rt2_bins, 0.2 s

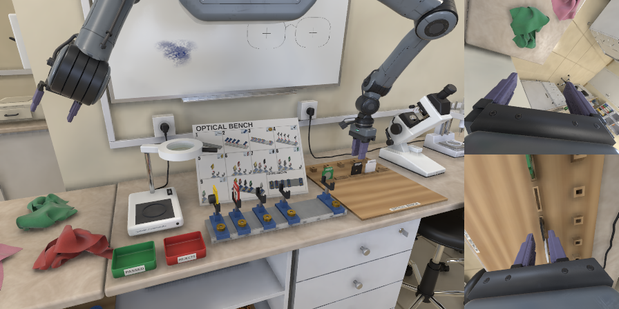R 211 -519 110, 0 0 -100, 99 17 0, 28. L 191 592 351, 0 57 -82, -48 72 50, 94. Base. Camera -766 142 562, 91 -13 -39, -14 -99 -2

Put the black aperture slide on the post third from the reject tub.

0 129 124 125 128 128 125 178 128 128 128 128 128 128 0 128 128 128
